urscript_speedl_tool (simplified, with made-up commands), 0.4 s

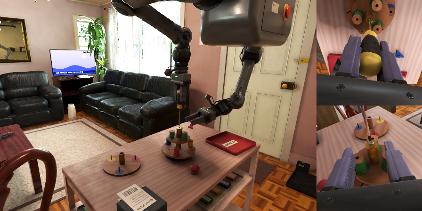R 169 344 953, -92 26 -31, -32 0 95, 47. L 110 219 932, 1 100 0, -52 1 85, 27. Base. Camera 1330, 0 27 96, 100 -1 0

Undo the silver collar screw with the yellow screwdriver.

right: speedl(in_tool([0.000, 0.000, 0.000, 0.00, 0.00, 0.00]), a=5)
right: rq_move(128)
left: speedl(in_tool([0.003, 0.003, 0.000, 0.03, 0.01, 2.17]), a=5)
left: rq_move(206)
set_base([0.000, 0.000, 0.000])
